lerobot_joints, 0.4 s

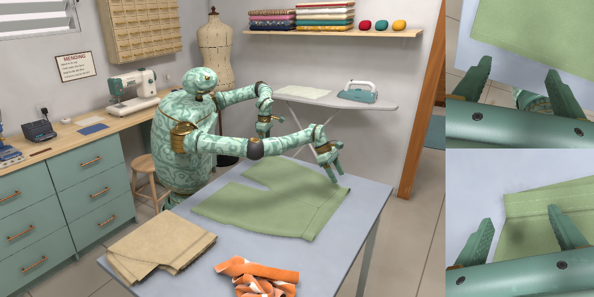R joints 100 10 -81 48 80 -95 95, 772 -172 892, 48 -25 -84, -47 -88 0, 68. L joints 116 28 -91 115 136 -109 103, 440 74 926, 0 0 -100, -34 -94 1, 68. Torso joints 198. Base. Camera 540 -1379 1598, -20 88 -43, 98 19 -5
{"right_j1.pos": 100.5, "right_j2.pos": 10.3, "right_j3.pos": -80.5, "right_j4.pos": 47.7, "right_j5.pos": 80.0, "right_j6.pos": -95.0, "right_j7.pos": 95.2, "right_grip.pos": 62, "left_j1.pos": 115.8, "left_j2.pos": 27.7, "left_j3.pos": -90.6, "left_j4.pos": 115.0, "left_j5.pos": 135.8, "left_j6.pos": -109.1, "left_j7.pos": 102.6, "left_grip.pos": 62, "t1.pos": 198.4, "forward.pos": 0.0, "left.pos": 0.0, "turn_left.pos": 0.0}

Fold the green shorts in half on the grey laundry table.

{"right_j1.pos": 99.6, "right_j2.pos": 9.2, "right_j3.pos": -80.3, "right_j4.pos": 44.1, "right_j5.pos": 78.9, "right_j6.pos": -92.2, "right_j7.pos": 92.5, "right_grip.pos": 55, "left_j1.pos": 110.6, "left_j2.pos": 35.6, "left_j3.pos": -89.1, "left_j4.pos": 112.1, "left_j5.pos": 132.5, "left_j6.pos": -112.3, "left_j7.pos": 86.5, "left_grip.pos": 55, "t1.pos": 198.4, "forward.pos": 0.0, "left.pos": 0.0, "turn_left.pos": 0.0}
